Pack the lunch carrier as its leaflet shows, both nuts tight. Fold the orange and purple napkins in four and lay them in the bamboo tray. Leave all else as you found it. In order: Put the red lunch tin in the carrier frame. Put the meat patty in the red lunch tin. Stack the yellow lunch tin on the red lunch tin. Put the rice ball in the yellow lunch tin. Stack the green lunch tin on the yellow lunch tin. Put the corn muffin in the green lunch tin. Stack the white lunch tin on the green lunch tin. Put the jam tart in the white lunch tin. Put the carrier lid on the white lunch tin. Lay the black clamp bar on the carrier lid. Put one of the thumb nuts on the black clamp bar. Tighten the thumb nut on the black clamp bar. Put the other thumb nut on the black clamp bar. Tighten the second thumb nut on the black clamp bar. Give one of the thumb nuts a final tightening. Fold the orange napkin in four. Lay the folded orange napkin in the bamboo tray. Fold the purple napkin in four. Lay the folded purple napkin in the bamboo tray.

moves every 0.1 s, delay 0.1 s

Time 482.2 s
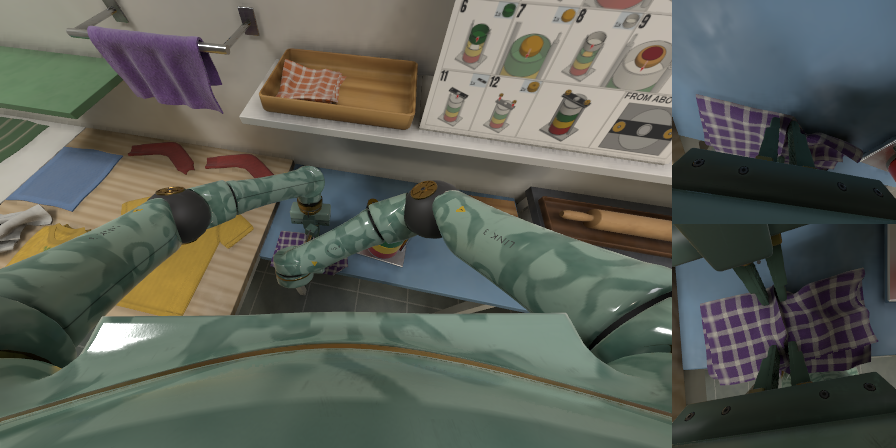C561 R481665310503592539600500493014e539576299 L482665329498597474600500493013e435580299

hold
R500503500500500500497 L500503499500500500497
hold
R501503500499500500497 L499503499500500499497
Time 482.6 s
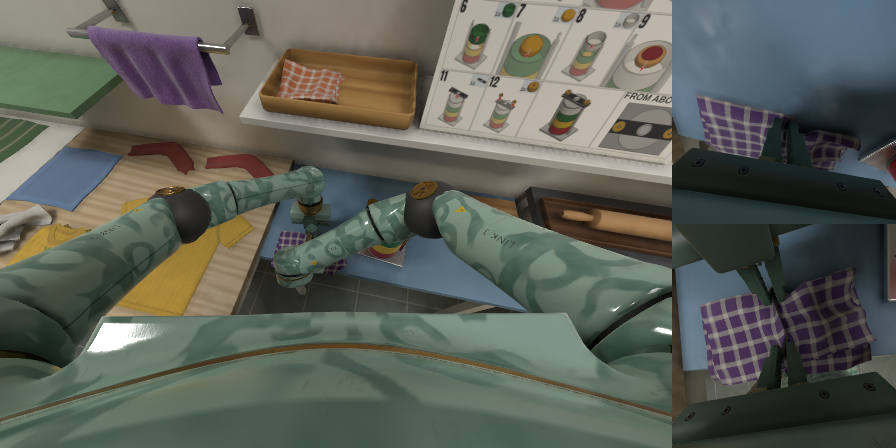C561 R480665310503592540600500492009e539576299 L482665329498597474600500493009e435580299

hold
hold
hold
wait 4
R501501500500500499492 L499501499499500501497
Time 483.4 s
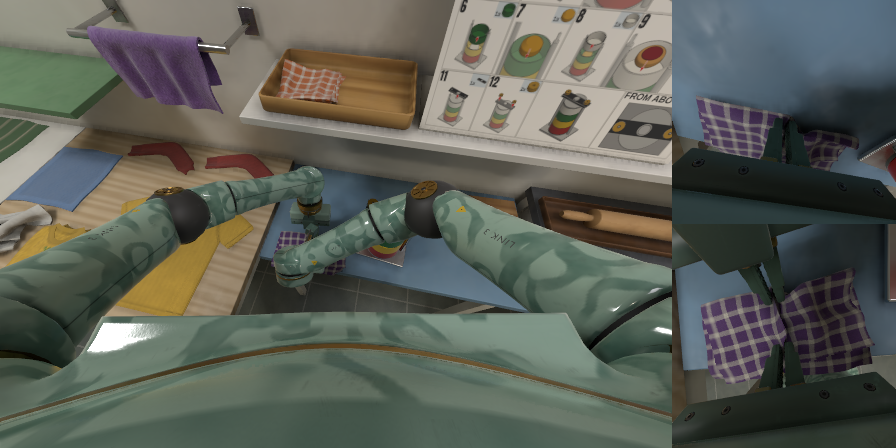C561 R480665310503592539600500492005e539576299 L482665329499597475600499493006e435580299

R501499500 L499498499
R501495500 L500494499500500500500
R500489499 L500489499
R500487499 L499487499
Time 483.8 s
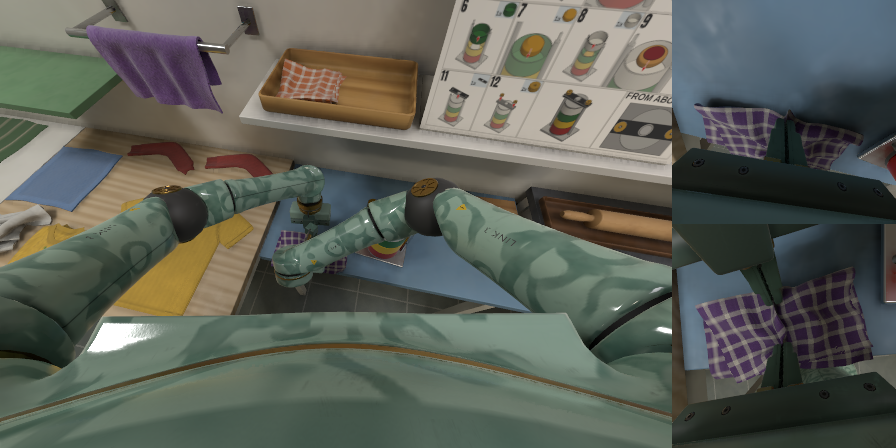C561 R481663309504592539600499492002e539575299 L482663328499597474600500493002e434580298

R500487498500499500500 L499487499500500500497
R500487498 L499487498500499500500
R501487497500497500500 L499487498500497500500e491491504
R502487497500493500500 L498487497500493500500
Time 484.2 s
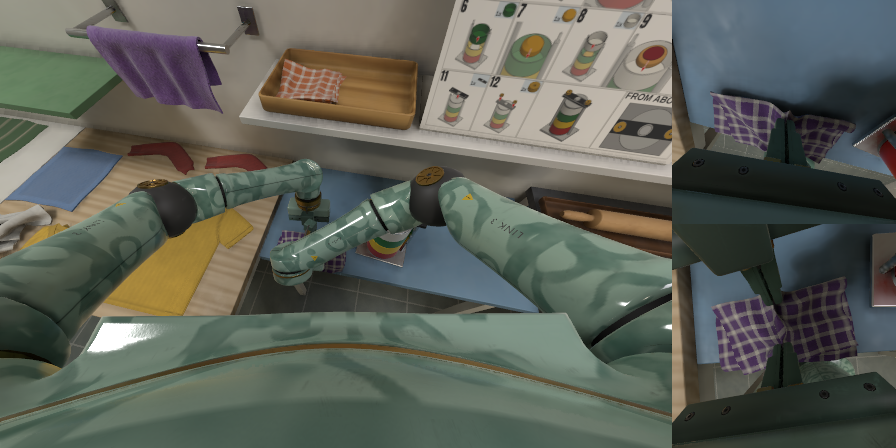C561 R481658309503592539600499493002e540571302 L482658328499597474600500493002e430577300

R503487496500489500500 L497487496500489500500
R505488495500487500500 L495487495500486500500
R505488495500485500500 L495487494499485500500
R505489496500484500500 L495488494499485500500
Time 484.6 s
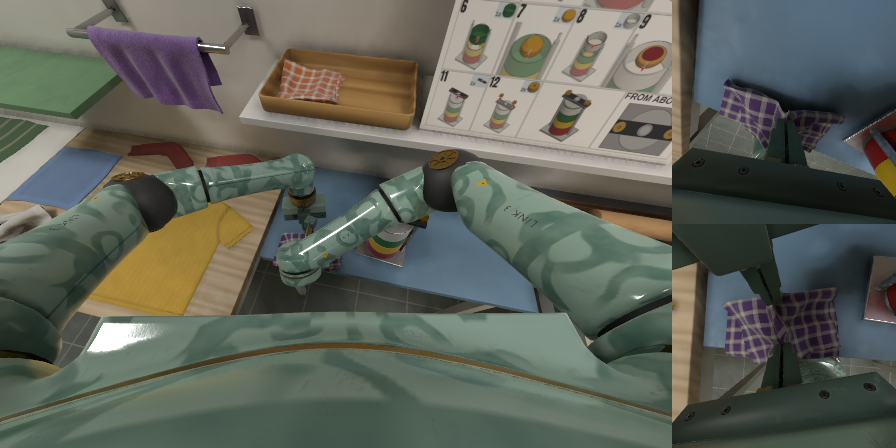C561 R482652307496592539599500511002e544566305 L480652326504597475599499512002e424574300

R505489497500485500500 L495489495500485500500
R505490497499486500500 L496490495500486500500
R505490498499486500500e511485507 L496491495499486500500
R505491499499486500500 L496491495499486500500
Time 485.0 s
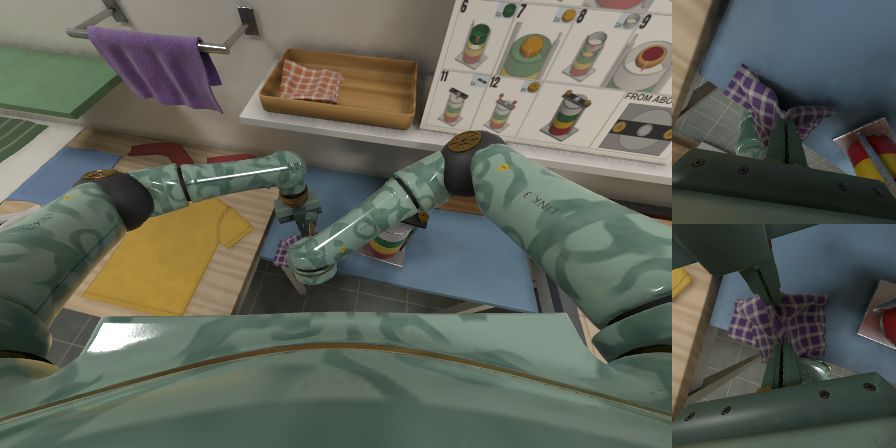C561 R484648306488592537595500531002e549561309 L479648324509597476595499532002e416572299

R504491498499486499500 L496491495499486500500
R504491498499486499500 L496491495499486500500
R505492500499486499500 L496491495499486500500
R505492501499486500500 L497491495499486499500
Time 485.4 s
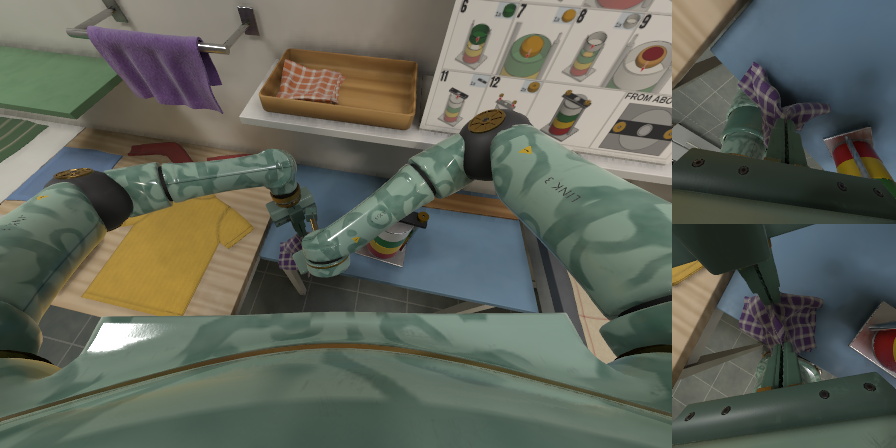C561 R487643305480593532585500553002e554555311 L477643322515596478584500554002e410569298

R505491501499486500500 L497492495499486499500
R505491501499486499500 L497492495499486500500
R504492502499486499500 L498491496499486499500
R504491503499486499500 L498491496499486499500
